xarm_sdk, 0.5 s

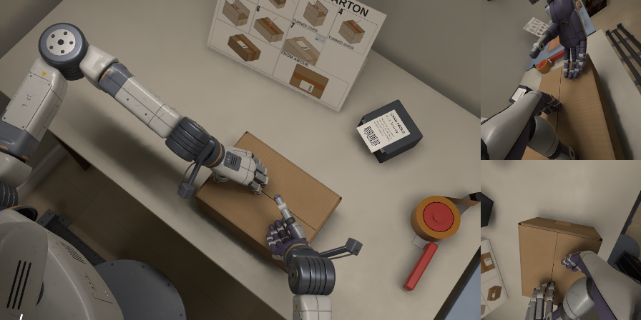R 521 -153 182, 31 92 -26, -3 -26 -96, 96, tips 15 -12 123, 21 106 124, 4 106 126, -13 107 122, -28 104 102. L 501 -31 128, 1 -1 -100, -60 80 -1, 85, tips 15 3 125, 21 -97 126, 4 -97 125, -13 -98 121, -28 -98 105. Base. Camera 273 -303 1317, 22 25 -94, 76 -65 0
right.set_servo_cartesian([521.3, -153.3, 182.4, -105.1, -3.0, -17.8])
right.set_gripper_position(850)
right.move_thumb(14.8, -12.4, 122.7)
right.move_index(21.2, 105.8, 123.9)
right.move_middle(4.1, 106.4, 125.6)
right.move_ring(-12.8, 106.6, 121.5)
right.move_little(-27.6, 104.1, 102.4)
left.set_servo_cartesian([500.9, -30.9, 128.2, -179.2, 0.3, -143.2])
left.set_gripper_position(754)
left.move_thumb(14.8, 3.3, 125.2)
left.move_index(21.0, -97.2, 125.8)
left.move_middle(4.1, -96.6, 125.4)
left.move_ring(-12.7, -98.0, 121.4)
left.move_little(-27.8, -98.3, 105.5)
base.move(0.0, 0.0, 0.0)

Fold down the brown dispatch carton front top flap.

right.set_servo_cartesian([527.5, -195.0, 195.2, -107.2, -4.6, -17.8])
right.set_gripper_position(642)
right.move_thumb(14.8, 5.2, 123.8)
right.move_index(21.2, 89.4, 125.0)
right.move_middle(3.8, 94.0, 125.1)
right.move_ring(-12.8, 92.7, 121.7)
right.move_little(-27.6, 93.8, 107.6)
left.set_servo_cartesian([501.9, -30.4, 120.9, -180.1, 0.0, -143.2])
left.set_gripper_position(779)
left.move_thumb(14.8, 4.6, 125.0)
left.move_index(21.0, -97.4, 125.8)
left.move_middle(4.1, -99.4, 125.5)
left.move_ring(-12.7, -97.8, 121.4)
left.move_little(-27.8, -98.4, 105.9)
base.move(0.0, -0.1, 0.0)
